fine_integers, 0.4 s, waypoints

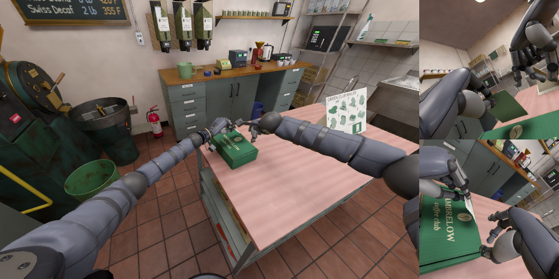R 696 -64 165, 17 2 -99, 98 10 17, 34, tips 15 28 125, 23 102 126, 6 51 126, -10 40 66, -21 39 60. L 753 33 168, 59 -66 -47, -41 27 -87, 0, tips 16 -43 123, 17 -51 125, 7 -45 63, -10 -43 56, -22 -42 51. Base. Camera 133 19 592, 75 17 -64, 23 -97 0
69567,-6377,16492,20293,22363,1929,3351,1508,2780,12462,2324,10192,12557,612,5070,12564,-983,4014,6610,-2113,3901,5971,75339,3328,16788,-10220,22409,-14048,0,1560,-4267,12262,1671,-5080,12533,658,-4477,6293,-978,-4312,5612,-2190,-4187,5111,0,0,0

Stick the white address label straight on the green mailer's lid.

70593,-5441,15899,20291,22362,1926,2753,1515,3415,12463,2329,10383,12541,612,5113,12557,-1007,3990,6667,-2082,3904,5953,73816,5163,13369,-10218,22406,-14068,0,2260,-7280,10648,2679,-830,9513,660,-4484,6293,-987,-4335,5598,-2157,-4190,5118,-1,0,1
